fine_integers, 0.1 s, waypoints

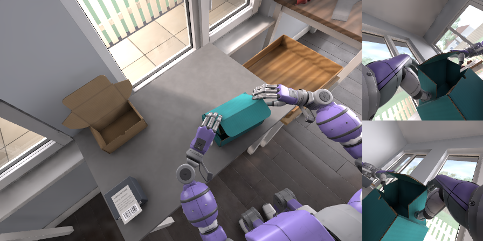R 486 -98 128, 52 73 -45, 19 41 89, 55, tips 15 14 124, 20 85 125, 4 84 125, -13 82 121. L 483 101 128, 53 -72 -45, -21 41 -89, 61, tips 15 -10 125, 21 -86 125, 4 -85 125, -13 -83 121. Base. Camera 229 276 795, 45 -8 -89, -44 -89 -14
48631,-9752,12832,6382,23175,14012,5534,1482,1406,12450,2047,8491,12537,396,8388,12531,-1261,8205,12148,48344,10146,12769,-6618,23140,-13857,6058,1524,-999,12463,2115,-8605,12528,387,-8509,12487,-1273,-8266,12135,0,0,0

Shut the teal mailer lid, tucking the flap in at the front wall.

47774,-10493,11987,5318,23532,12379,4870,1541,1660,12443,2055,7886,12536,396,7979,12532,-1261,7661,12148,47558,10849,11935,-5539,23401,-12271,5258,1522,-1234,12427,2117,-8318,12529,385,-8446,12508,-1274,-8416,12135,-9,-20,4
